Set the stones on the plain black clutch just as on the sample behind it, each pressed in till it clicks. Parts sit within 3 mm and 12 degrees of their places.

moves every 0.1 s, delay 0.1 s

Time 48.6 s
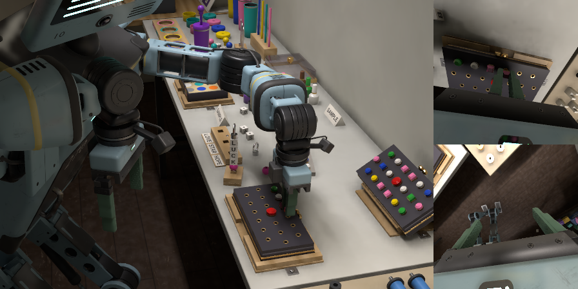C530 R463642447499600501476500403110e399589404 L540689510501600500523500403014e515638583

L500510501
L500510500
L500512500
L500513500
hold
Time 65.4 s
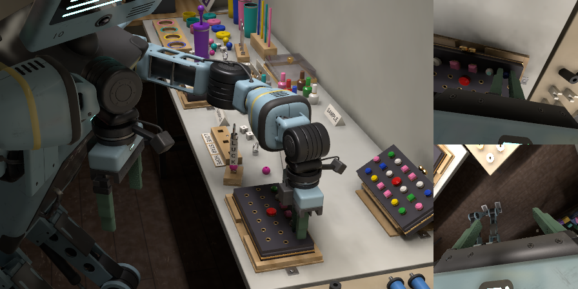C530 R463642447499600501476500403110e399589404 L544691495501600500523500403014e508638563

L500500500500499500510
L500500500500499500509
hold
hold
L500499500
L500494500
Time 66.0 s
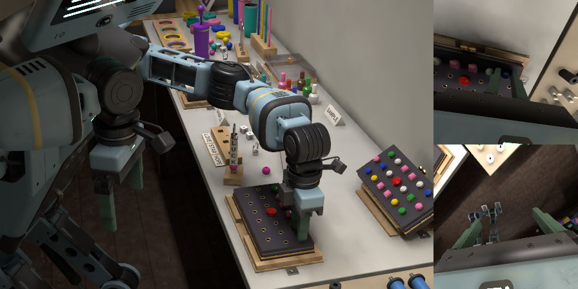C530 R463641447499600501476500403110e399589404 L544691494500600500524500403023e508638563

L500488501e501491503
L500485507500501500500e505489509
L500486516500502500500
L501489531500503500500
L501490543500503500500
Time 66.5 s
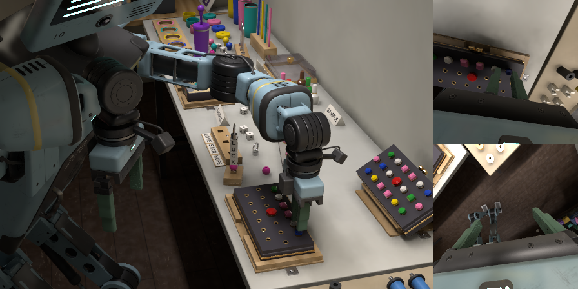C530 R463642446499600501476500403110e399589404 L544685499501600500522500402023e512634572

L501492552500503501500
L501495555500503501500e509499557
L501497556500503500500e505498557
L501497556501503500500
L501498557501503501500
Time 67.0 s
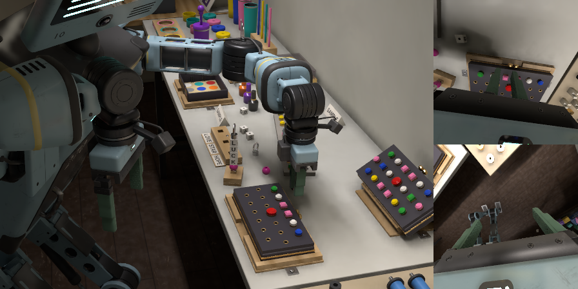C530 R463642447499600501476501403110e399589404 L546682527501600500516499401023e517634602

L501500556500503501500
L501501556500503501500
L501502556500503500500e487499548
L501503556501503500500e484498547
L501504556501503500500e482500544
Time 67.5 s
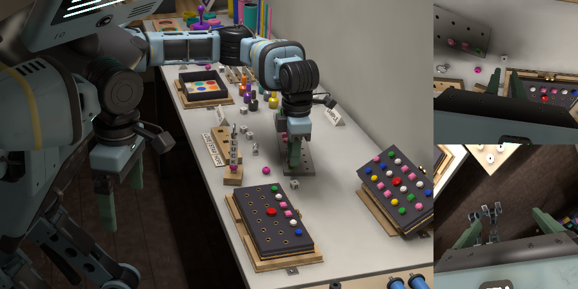C530 R463641447499600501476500403110e399589404 L547682558501600500510500401023e511635629

L501505556500503501500e480502541
L501506555500503500500e477501540
L501509555500503500500e476501537
L501512554500503500500
L501513550500503500500
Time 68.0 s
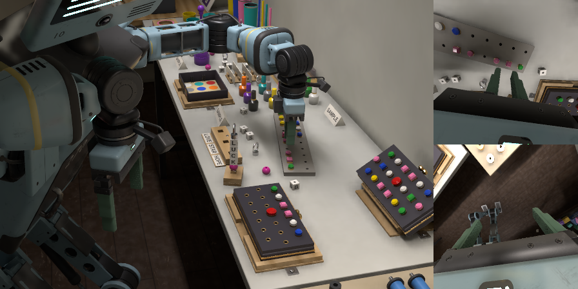C530 R463642447499600501476500403110e399589404 L548686587500600500505500400023e499636650

L500513543501503500500
L500512531
L501509519500501500500
L500505509500501500500
hold
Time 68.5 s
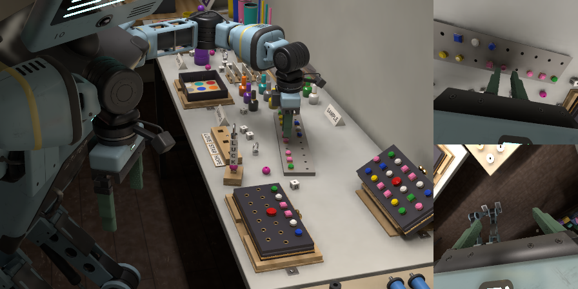C530 R463642447499600501476500403110e399589404 L549692605500600500501500400023e492637658

hold
hold
L501506499
L501513499
L500515500
L500512500
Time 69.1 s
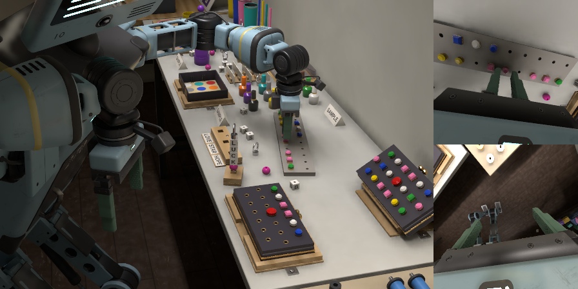C530 R463642447499600501476500403110e399589404 L549695605501600500500500400023e492639658

L500508500
L500505500
hold
hold
L500500500500500500477
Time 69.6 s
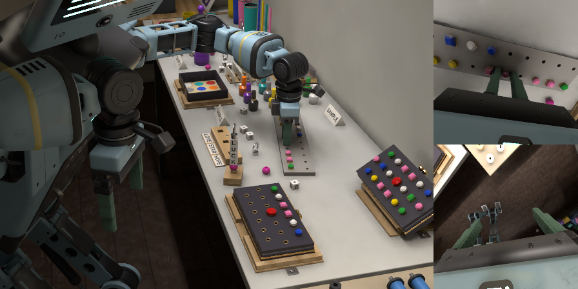C530 R463642447499600501476500403110e399589404 L549698605501600500501500400023e492640658

hold
hold
hold
L500499500
L500494500
L500488500
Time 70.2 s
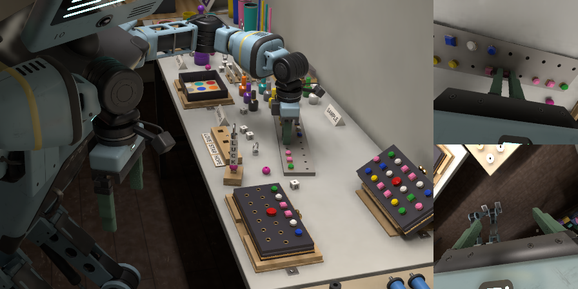C530 R463642447499600501476500403110e399589404 L549698605501600500500500400014e492639658

L499483496500499500500e502491499
L497481490500498500500
L493480477500497501500
L489482464500496501500
L486483454500496500500
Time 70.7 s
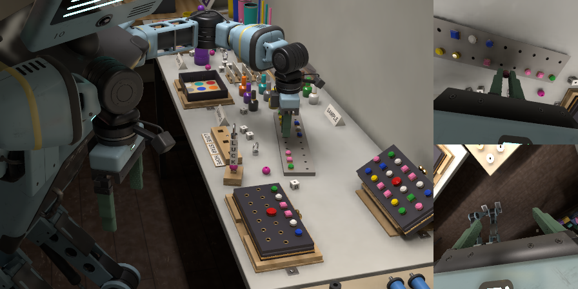C530 R463642447499600500476500403110e399589404 L546689598500600500504500400014e496636654

L484485450500496500500
L483489448500496500500e521497473
L484492448500495500500e522496469
L484494447500495500500e522497465
L483496447500496500500e521500462
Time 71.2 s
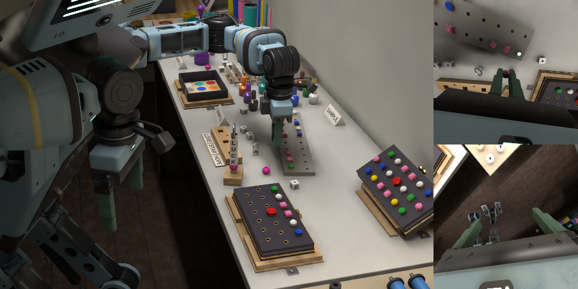C530 R463642447499600500476500403110e399589404 L537682571500600501513501401014e506635639

L483498447499496500500e519500461
L484501448499496500500e517501459
L485504451499496500500e514502460
L486506456500496500500
L490506469500496500500
